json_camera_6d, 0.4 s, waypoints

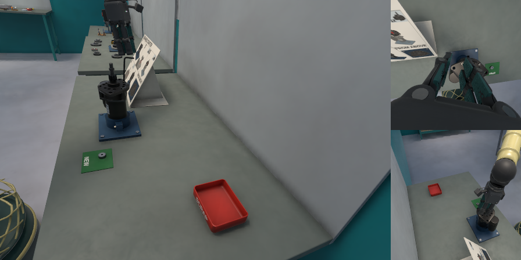R -252 -299 754, 8 85 51, -3 52 -86, 28. Base. Camera 464, 9 -84 -53
{"arm": {"position": [-0.252, -0.299, 0.754], "rotation": [0.996, -0.049, -0.070, -0.035, 0.517, -0.855], "gripper": 0.028}, "base": [0.000, 0.000, 0.000]}

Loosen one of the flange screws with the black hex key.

{"arm": {"position": [-0.240, -0.288, 0.737], "rotation": [0.926, -0.022, 0.376, 0.330, 0.527, -0.783], "gripper": 0.028}, "base": [0.000, 0.000, -0.001]}
